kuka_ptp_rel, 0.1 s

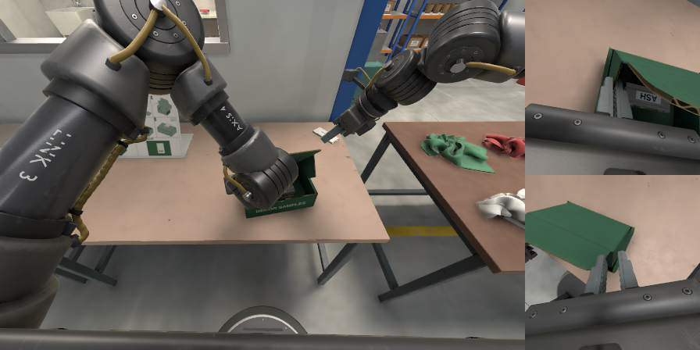R joints 116 41 -102 110 -59 9 -63, 567 -178 286, 32 40 -86, 74 -67 -4, 18. L joints 118 -15 -127 121 -77 -24 61, 513 62 162, 70 15 -70, 24 -97 3, 2. Torso joints 713. Base. Head 1 48. Camera 129 0 607, 67 1 -74, 2 -100 0

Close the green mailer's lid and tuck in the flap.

R: PTP_REL {A1 0.37, A2 -2.98, A3 -0.51, A4 -4.05, A5 -0.27, A6 5.89, A7 -5.91}
L: PTP_REL {A1 0.21, A2 0.06, A3 0.18, A4 0.02, A5 0.00, A6 0.22, A7 -0.13}
L: GRIP(0.0)
SET_torso({t1 -1.6})
